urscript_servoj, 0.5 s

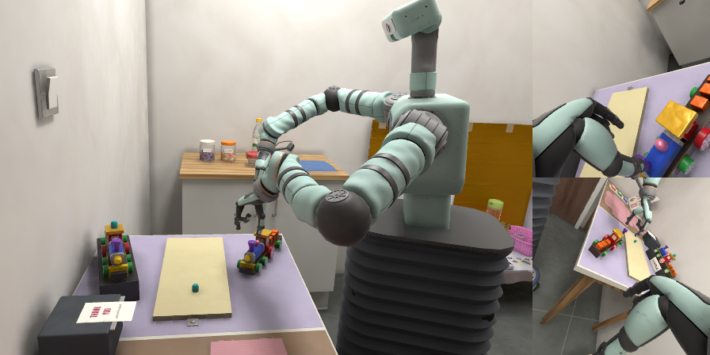R joints 84 62 -92 96 133 -46 -39, 489 -142 113, 0 -2 -100, 11 99 -2, 61, tips 13 -11 103, 13 89 104, 6 36 62. L joints 33 68 -39 132 64 -82 75, 422 220 107, 0 0 -100, -97 26 0, 32, tips 13 -9 104, 13 -70 106, 6 -37 61. Torso joints 261. Base. Camera 145 1145 517, 24 -93 -27, -96 -26 5
servoj([1.4742, 1.0777, -1.6027, 1.6728, 2.3246, -0.8104, -0.6768]) # right
rq_move(62) # right
set_thumb([0.013, -0.011, 0.103]) # right
set_index([0.013, 0.089, 0.104]) # right
set_middle([0.006, 0.036, 0.062]) # right
servoj([0.5690, 1.1801, -0.6737, 2.3002, 1.1085, -1.4283, 1.3094]) # left
rq_move(153) # left
set_thumb([0.013, -0.009, 0.104]) # left
set_index([0.013, -0.070, 0.106]) # left
set_middle([0.006, -0.037, 0.061]) # left
set_torso([0.261])
set_base([0.000, 0.000, 0.0000])

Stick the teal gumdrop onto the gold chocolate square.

servoj([1.4746, 1.0768, -1.6030, 1.6717, 2.3245, -0.8110, -0.6762]) # right
rq_move(63) # right
set_index([0.013, 0.088, 0.104]) # right
set_middle([0.006, 0.037, 0.061]) # right
servoj([0.4796, 1.4006, -0.5991, 1.9621, 1.4489, -0.8896, 0.4427]) # left
set_thumb([0.013, -0.008, 0.104]) # left
set_index([0.013, -0.069, 0.106]) # left
set_middle([0.006, -0.037, 0.062]) # left
set_base([0.000, 0.000, -0.0002])
